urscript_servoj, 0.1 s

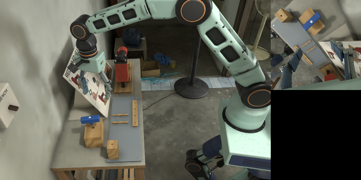R joints -4 35 -7 75 4 70 -84, 604 -6 210, 0 -1 -100, 99 -16 0, 92. Torso joints 328. Base. Camera 293 633 783, 17 -75 -64, -98 -19 -4
servoj([-0.0758, 0.6102, -0.1302, 1.3171, 0.0718, 1.2181, -1.4691])
rq_move(86)
set_torso([0.328])
set_base([0.000, 0.000, 0.0000])

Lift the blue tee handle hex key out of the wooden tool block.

servoj([-0.0840, 0.6238, -0.0909, 1.3049, 0.0490, 1.2137, -1.5710])
set_base([0.000, 0.000, -0.0002])
